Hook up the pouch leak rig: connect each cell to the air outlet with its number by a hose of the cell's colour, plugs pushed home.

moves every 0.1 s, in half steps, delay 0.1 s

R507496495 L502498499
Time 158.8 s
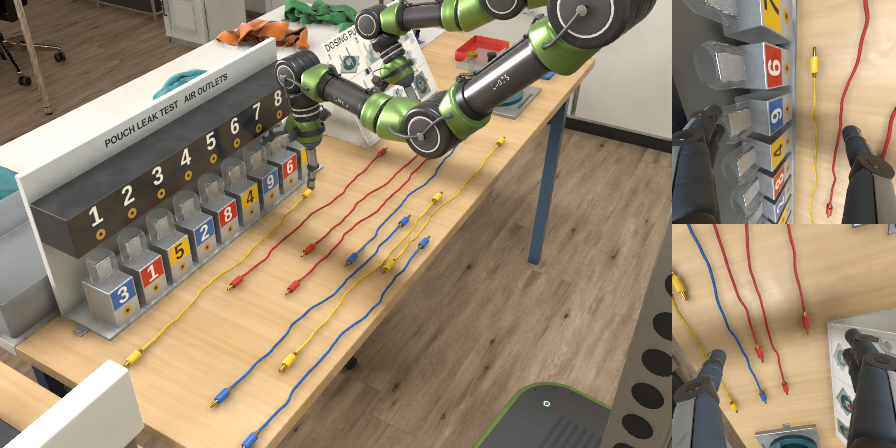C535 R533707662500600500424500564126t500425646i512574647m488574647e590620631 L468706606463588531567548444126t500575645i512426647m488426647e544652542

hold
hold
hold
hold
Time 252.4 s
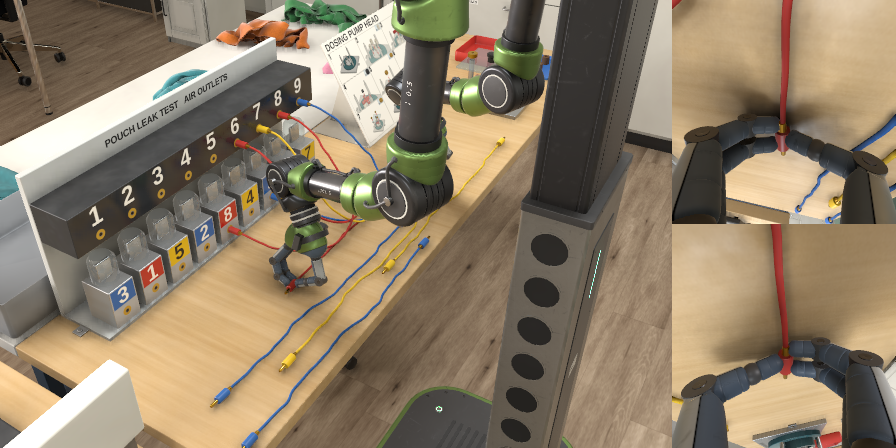C535 R556740664506594533417486554005t500491625i512512630m488513631e586655590 L472740535472594481583514446004t500510625i512488630m488487631e527655495

Lt500480485
hold
hold
hold
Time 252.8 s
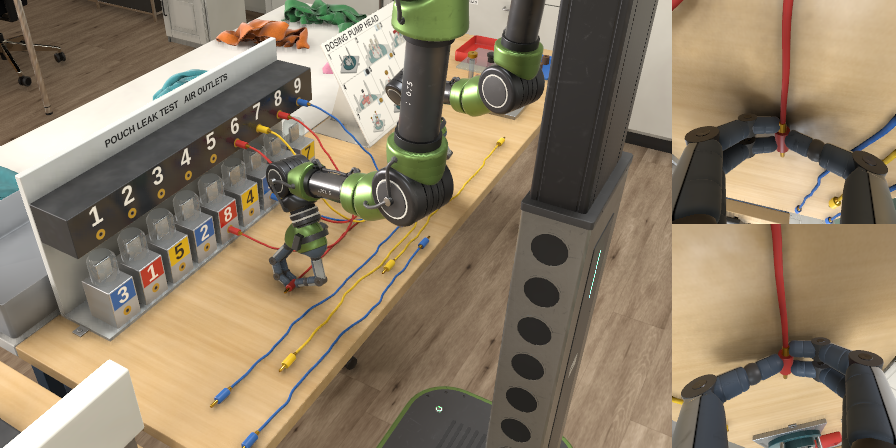C535 R556740664506594533417486554005t500491625i512512630m488513631e586655590 L472740536472594481583514446004t500509625i512489630m488487631e527655495

hold
hold
hold
R507476496 L507476496506502506500
R514450491 L512448490511504510500
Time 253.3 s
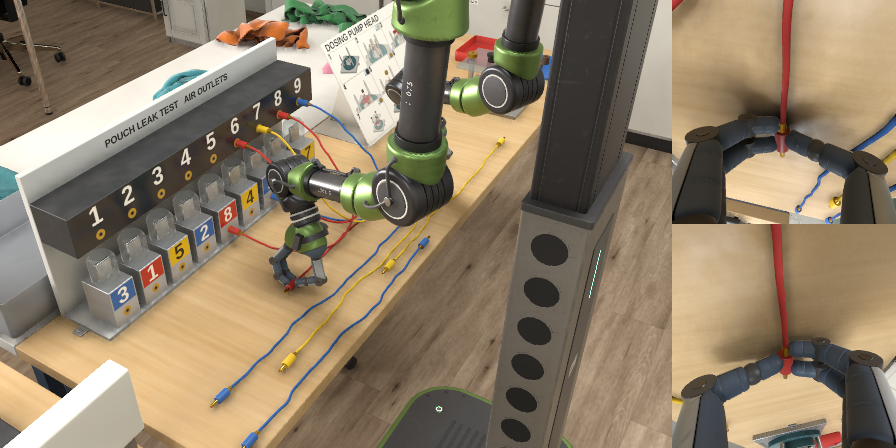C535 R556740664506594533417486554005t500491625i512512630m488513631e586655590 L472740536472594482583514446004t500509625i512489630m488487631e527655495

R519416485499494503500t500520485i500480487m500479486 L523416483518510517500t500481486i500519487m500520486
R524392475499488503500t500517488i500483489m500481488 L530394476523516521500t500484489i500517489m500518489
R530378462500480504500t500516489i500484490m500482489 L540380470524526523500
R530374450502472506500t500518487i500482488m500481487 L544376465523534521500t500482487i500518488m500520487
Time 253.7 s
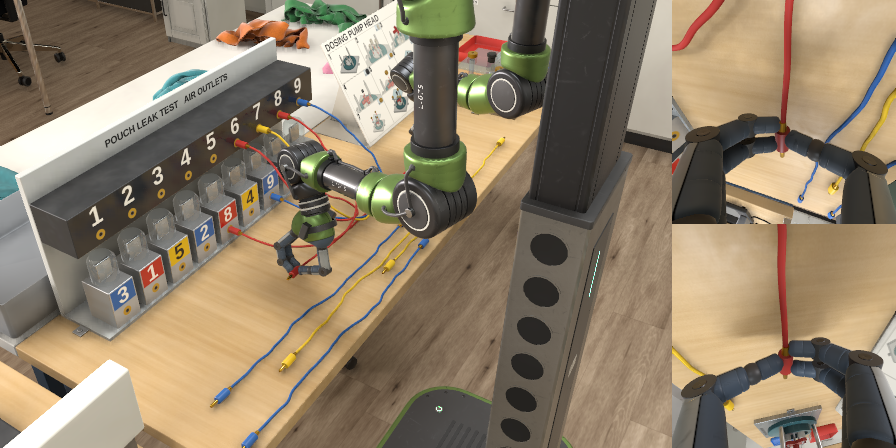C535 R558728662503594533415485551005t500491625i512512631m488513631e589655585 L475728534464593492578526443004t500510625i512489631m488487631e535655486

R518382439503464508500t500520485i500480487m500479486 L539380468517540520500t500480485i500520486m500521486
R502390432504458510500t500521483i500479486m500478485 L529388472511544517500
R481402429505456511500 L514402481505548516500
R464412425505454511500 L504412488501548513500
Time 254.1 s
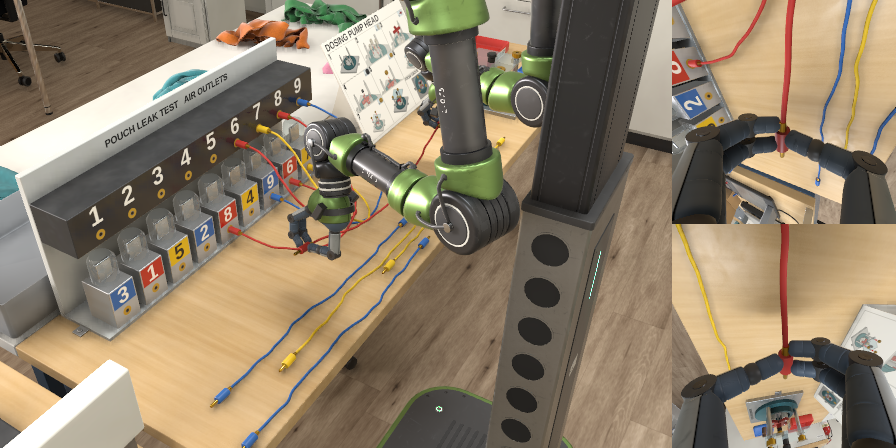C535 R560710653493594534408481534005t500491625i512512631m488513631e598654573 L481710530455589509562539431004t500509625i512489631m488487631e547651470

R452420424506452513500 L496420493499550513500
R446424423506450513500 L492422495495548510500
R445424424507450515500 L490424495493548511500
R445426424505450516500 L488426496492546510500
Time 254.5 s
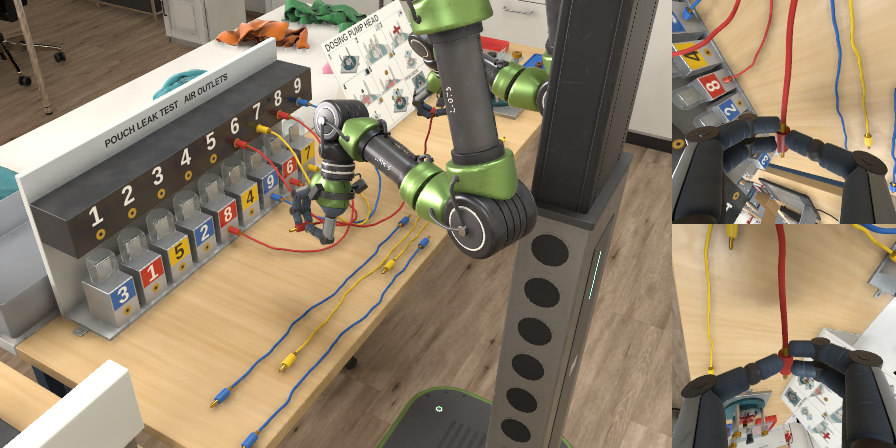C535 R553697641478592533404474509005t500491625i512512631m488513631e609651566 L480697529453586521539541418004t500509625i512489631m488487631e552648464

R442432423505452516500 L486432497491546508500
R435440420505452516500 L483440499490544506500
R423454416502452515500 L478454502488542503500
R412468409501452516500 L473466505487538499500
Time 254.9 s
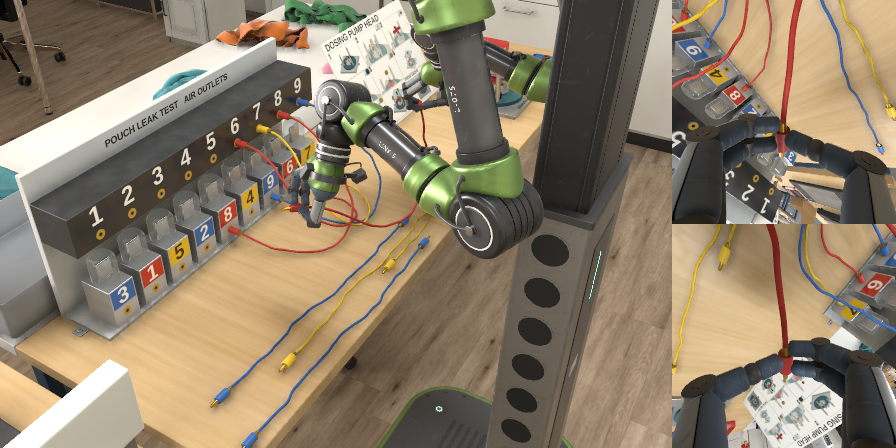C535 R543686629463588529407467483004t500491625i512512631m488513631e619648568 L478687528456585529516539409004t500509625i512489631m488487631e554647463

R404480405500452514500 L468478509486536492500
R400486402499452513500 L465484508486536490500
R399488401498452511500 L464486506490536488500
R396488400496452509500 L464488506491536486500
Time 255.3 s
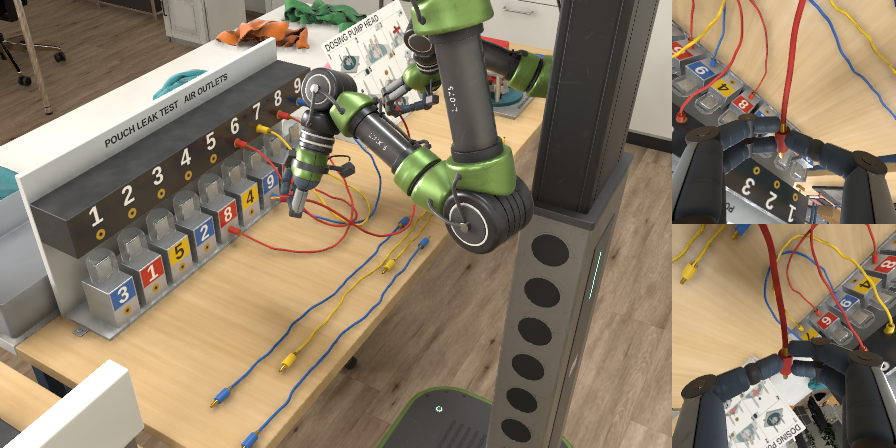C535 R528683614451585518417461460004t500491625i512512631m488513631e623648578 L473683530465589530498532405004t500509625i512489631m488487631e552649469

R395488398496454509500 L464488506493536485500
R395488398495454508500 L465488508496536486500
R395488398496456505500 L464488506498538489500
R396488400498456504500 L465488505500540493500
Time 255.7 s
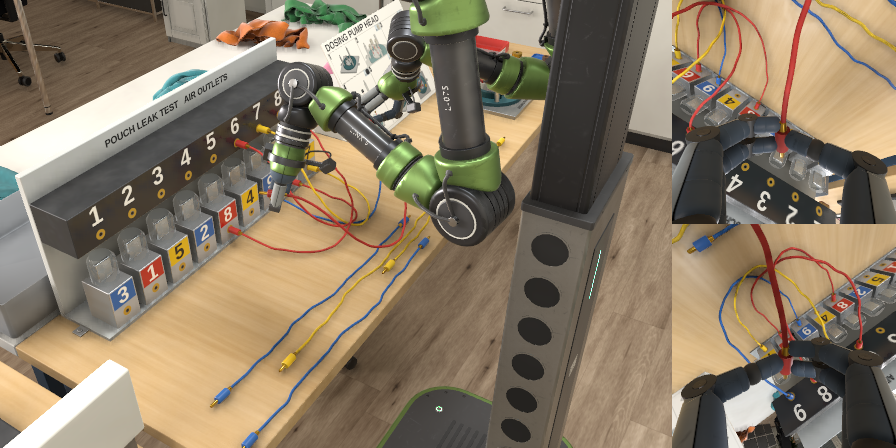C535 R511681598445583504431457442004t500491625i512512631m488513631e614652586 L468681531478592533482529406004t500509625i512489631m488487631e548652478

R398488399499456503500 L465488505502542496500
R398488399498456501500 L465488505503544498500
R399486401497458499500 L468488506506544498500
R402486406499462498500 L468488506507542500500
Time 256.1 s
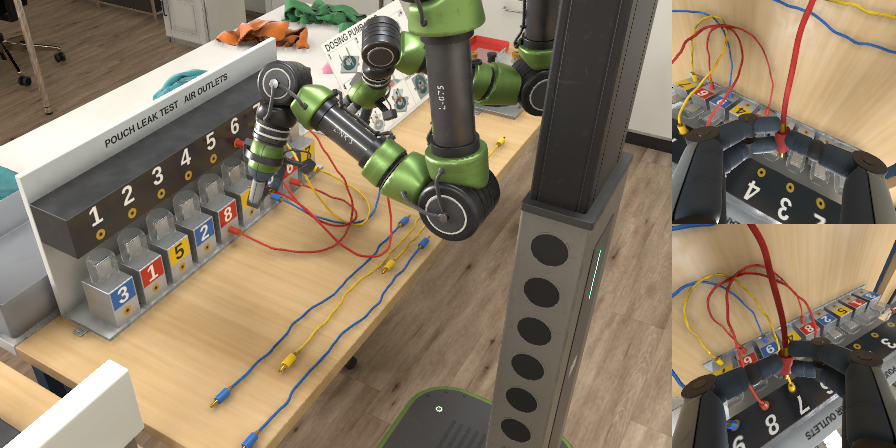C535 R495680583445583490447456428004t500491625i512512631m488513631e599655588 L462680532489592538462531413004t500509625i512489631m488487631e544654484

R414488417498466497500 L473488505507538500500
R429490429498472497500t500520485i500480487m500479486 L477490505506530501500
R454492453499480498500 L487492501503520501500
R477494475t500517488i500482489m500481488 L496496500
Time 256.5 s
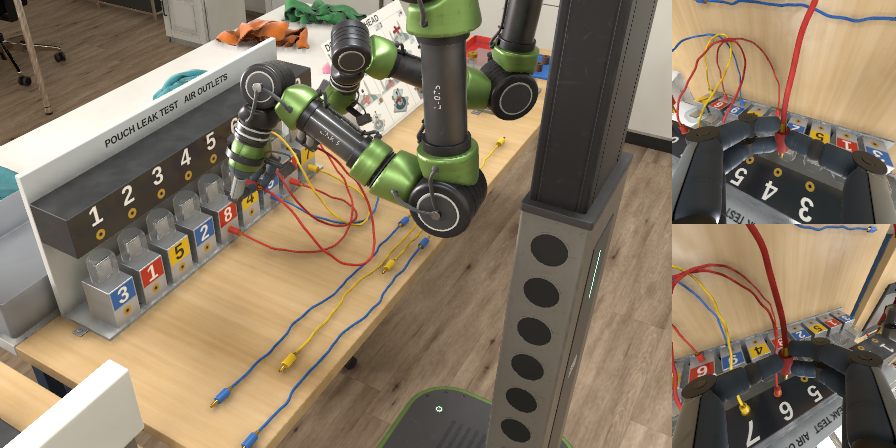C535 R482678571449584481458456420004t500491625i512512631m488513631e582655585 L458678533497591542447534422004t500509625i512489631m488487631e541654487

R494496490500496500500t500515491i500485491m500483490
L503498501501502502500
Rt500515490
hold
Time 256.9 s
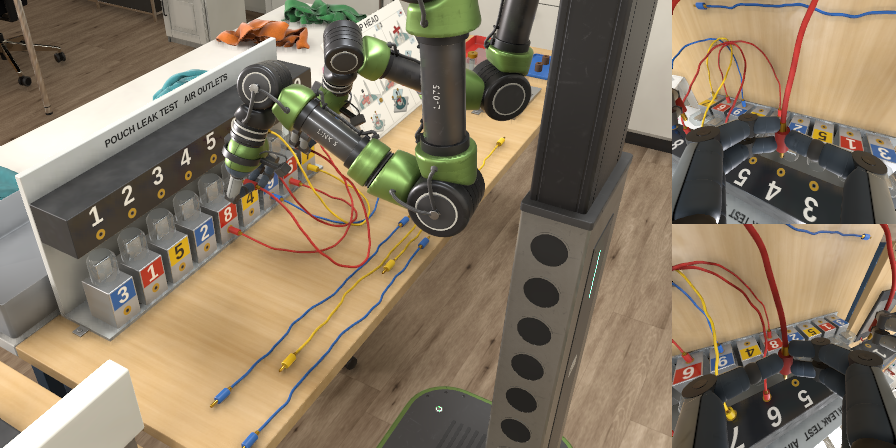C535 R479678567450584479462456418005t500491626i512512631m488513631e578655584 L457678533498590543443534425004t500509625i512489631m488487631e540655488

L502498499500500500500
hold
hold
B501506500
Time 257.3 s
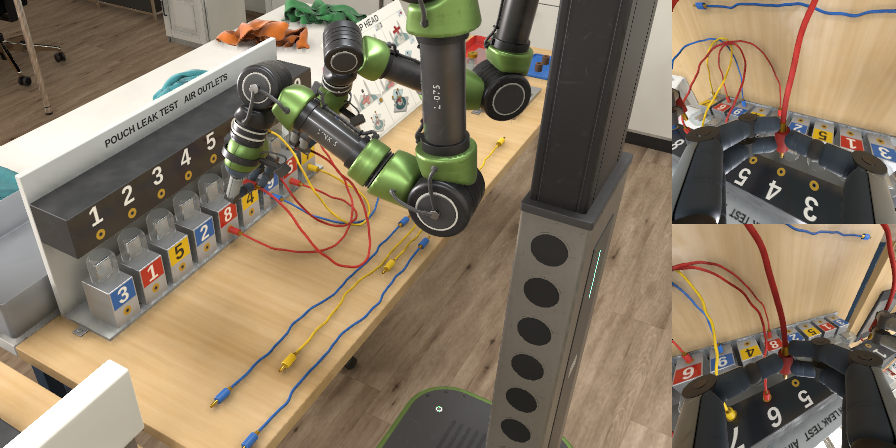C535 R479678567450584478462456418005t500491626i512512631m488513631e578655584 L457678533499590543443534425004t500509625i512489631m488487631e540655488

B501516500
B502528500
B503538500
B505547500
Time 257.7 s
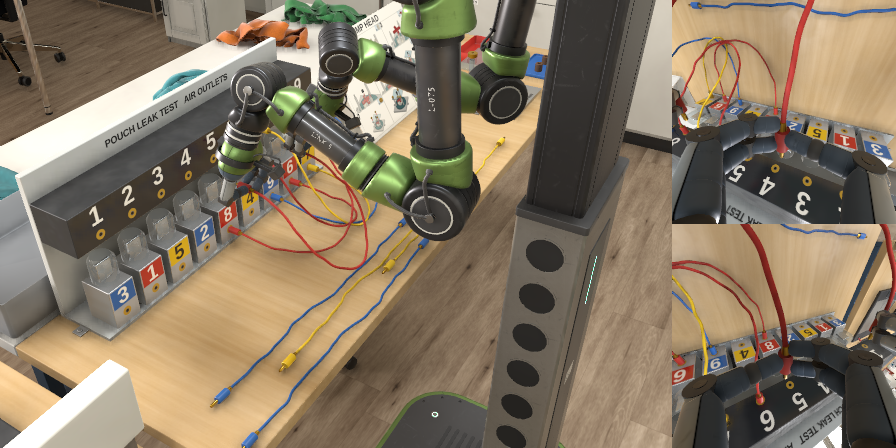C535 R476678563450584478462456419005t500491626i512512631m488513631e575655580 L454677528498591542443534425004t500509625i512489631m488487631e537655483

B505554500
B505558500
B505560500
L506498501 B506560500
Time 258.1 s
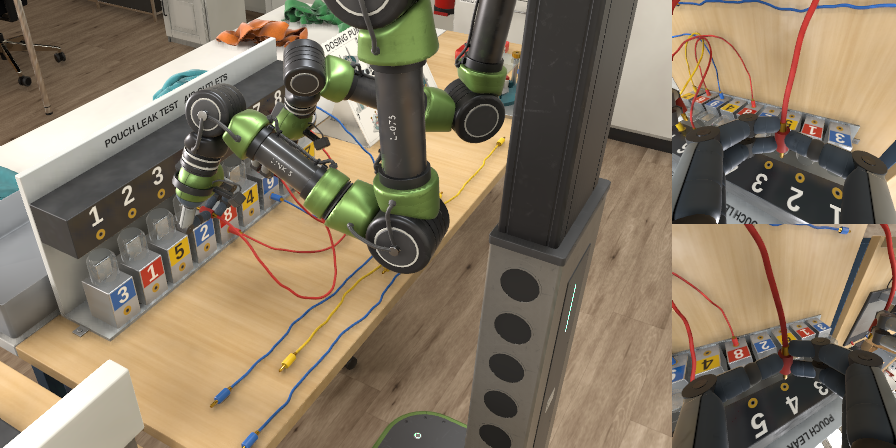C535 R460678543450584479462456418005t500491626i512512631m488513631e562655562 L438678509499590543443534425004t500509625i512489631m488487631e523655466

B506558500
B505554500
B504547500
B503538500
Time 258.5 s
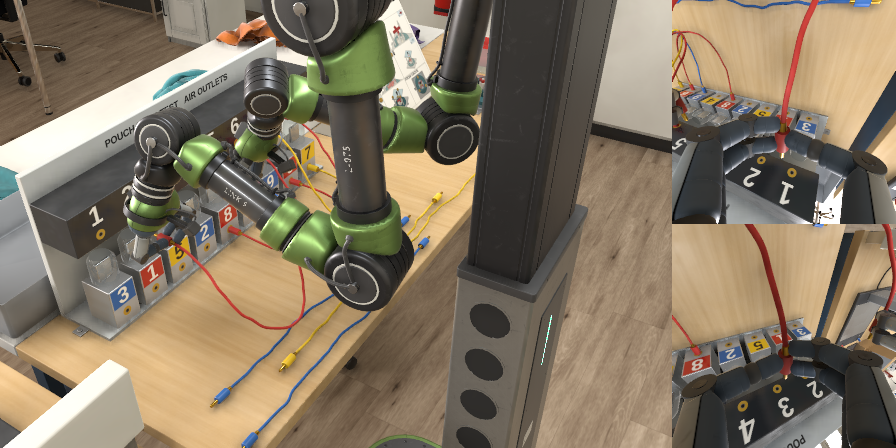C535 R446678524450584479462457418005t500491626i512512631m488513631e547655543 L424678490499590543443535425004t500509625i512489631m488487631e508654447

B503528500
B502517500
hold
hold
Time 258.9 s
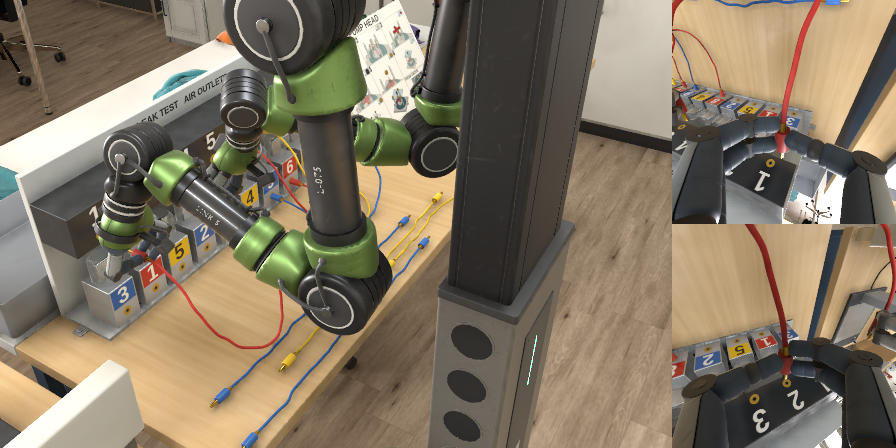C535 R439678515450584479462457418005t500491626i512512631m488513631e539655533 L417678481499590543443535425004t500509625i512489631m488487631e501654437

hold
hold
hold
hold
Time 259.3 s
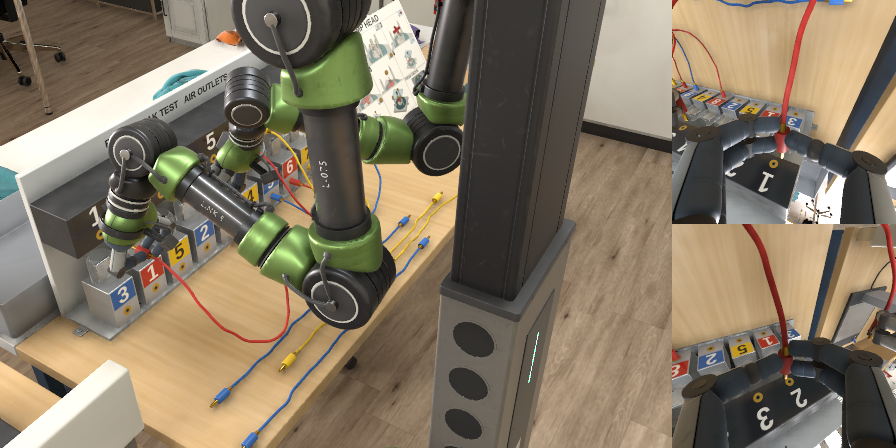C535 R440678517450584478462456419005t500491626i512512631m488513631e539655533 L418678483498591543443534425004t500509625i512489631m488487631e501654437

hold
hold
hold
hold
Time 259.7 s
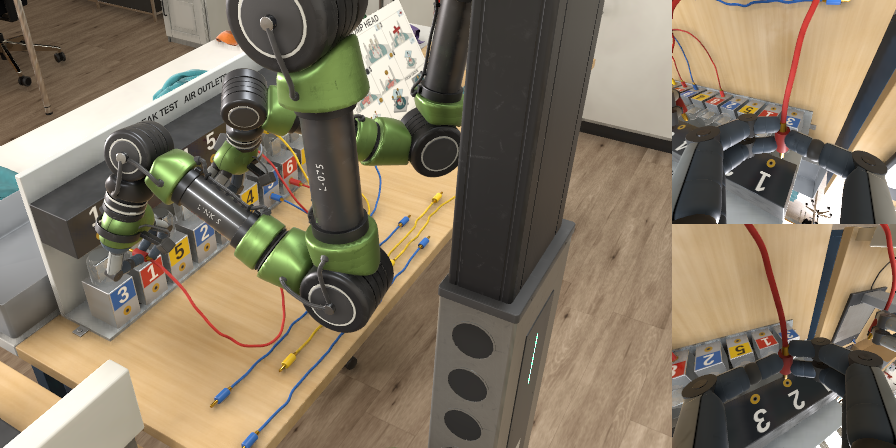C535 R439678516450584479462457418005t500491626i512512631m488513631e539655533 L418678482499590543443534425004t500509625i512489631m488487631e501654437

hold
hold
hold
hold
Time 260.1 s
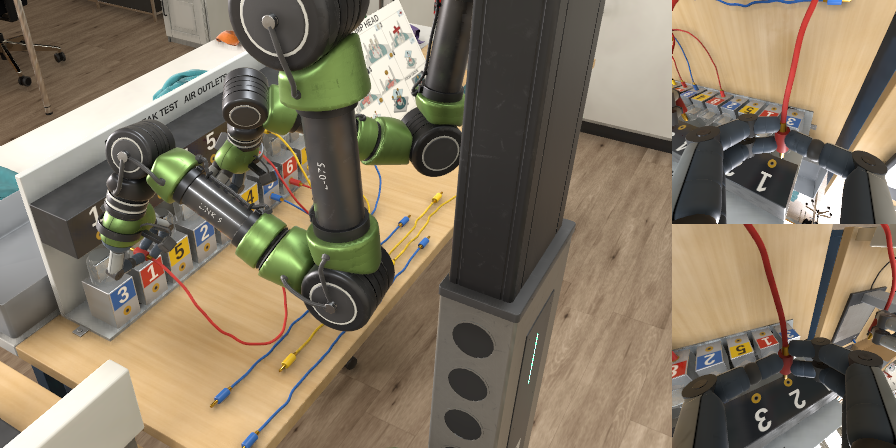C535 R440678516450584478462456419005t500491626i512512631m488513631e539655533 L418678482498590543443534425004t500509625i512489631m488487631e501654437

R481502515500500496500 L491498508502498503500
R460510530498502494500 L479498523504498507500
R439536539496502490500 L465504541505498508500
R434570537498504489500 L458510557504498507500
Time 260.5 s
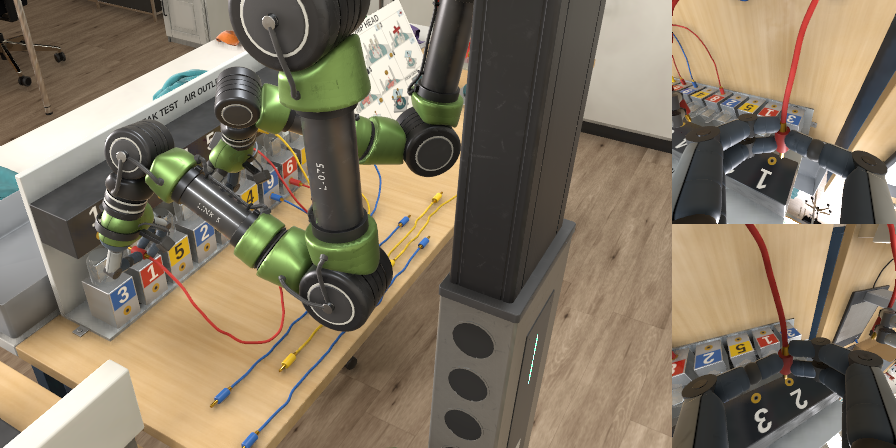C535 R436679518452585478461457419005t500491626i512512631m488513631e536654533 L416678484497590544443534425004t500509625i512489631m488487631e500655437

R442604528 L457518567
R454626517t500517488i500482489m500481488 L459524573
R464638506t500519485i500480487m500479486 L464528570
R467642497t500521482i500479485m500478484 L471530566501500502500
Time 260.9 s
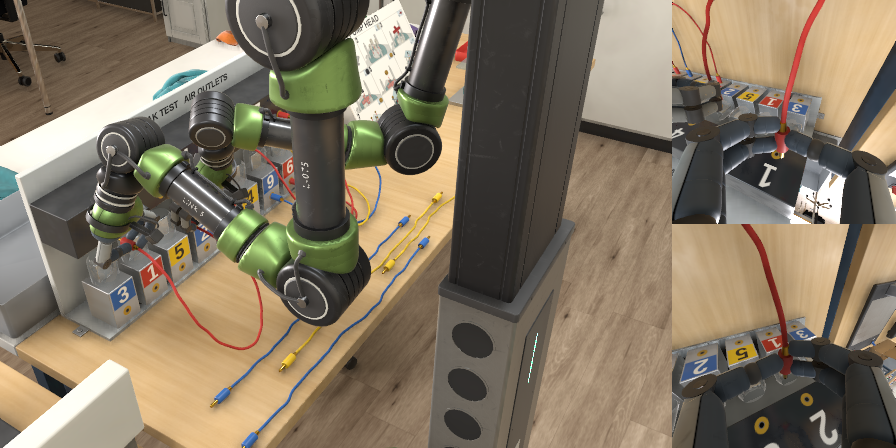C535 R427692523455587478458458420005t500491626i512512631m488513631e529653533 L409680493495589545443534425004t500509625i512489631m488487631e493655440

R466642491 L476534556
R464642488 L478536547
R464632485t500521483 L480534536
R467618485 L480528529
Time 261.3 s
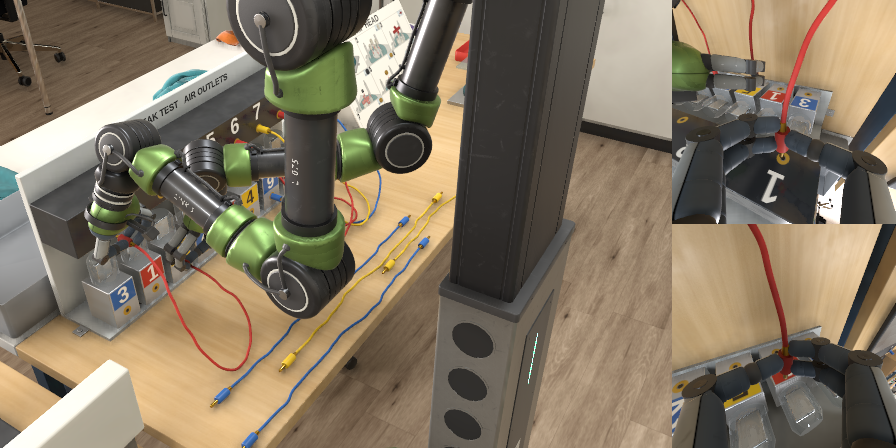C535 R421717522455587478458458420004t500491626i512512631m488513631e524652532 L404686503494589545443534425004t500509625i512489631m488487631e487655444

R474594488 L485520521
R482570490 L488512515
R491542494
R498522497
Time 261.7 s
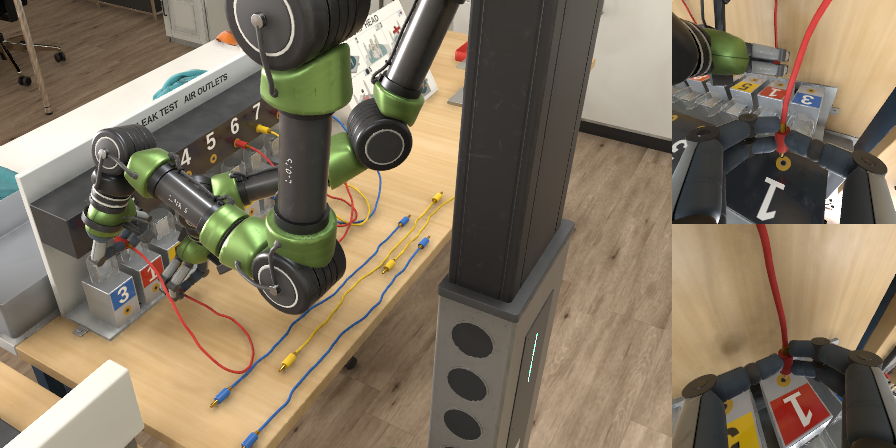C535 R416732520455587478458458420004t500491626i512512631m488513631e516649530 L401690506494589545443534425004t500509625i512489631m488487631e484655446

Rt500520484i500480486m500478485
Rt500517487i500482488m500481487
Rt500515490i500484490m500483489
hold
hold
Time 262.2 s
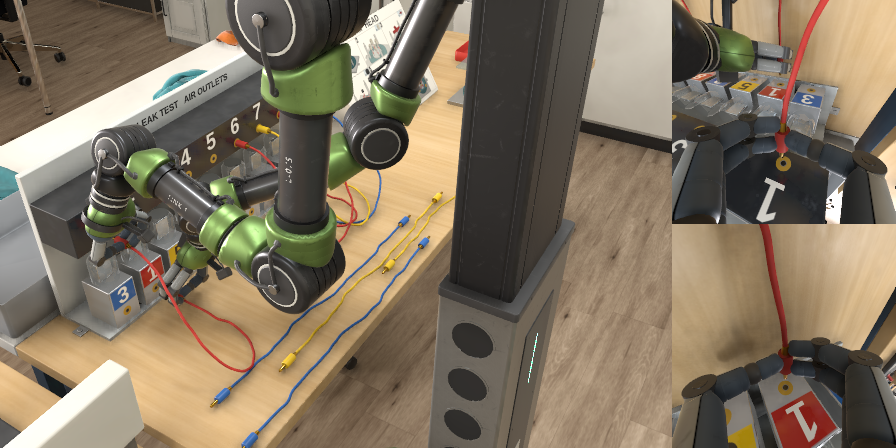C535 R416734520455587478458458420005t500491626i512512631m488513631e514649530 L401690506494589545443534425004t500509625i512489631m488487631e484655446

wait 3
R496498505 L496500505498500497500
R491498508499500503500 L489500509495498492500
R483498513500498504500 L480502513492498488500
R477500517 L476500515490498488500
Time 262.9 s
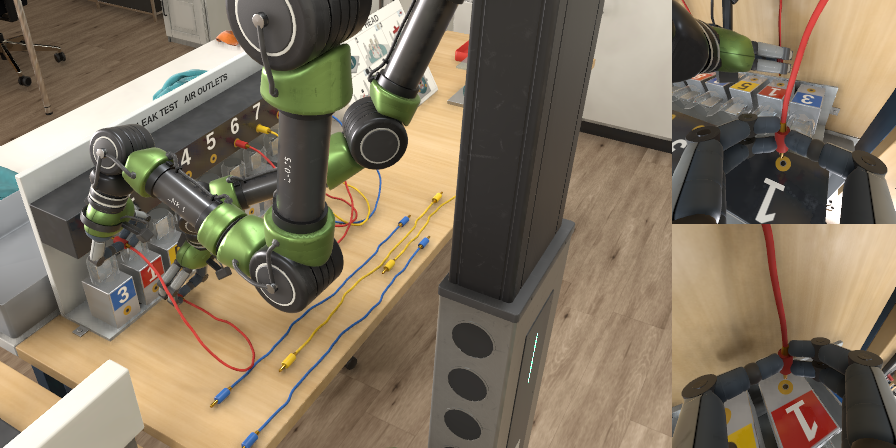C535 R415734520455586478458458420005t500491626i512512631m488513631e513648530 L401690507495589545443534425004t500509625i512489631m488487631e482655447

R476500518 L476500515
R477498517501500502500 L479498516
R481498515 L483498513498500497500
R486498511 L484498512
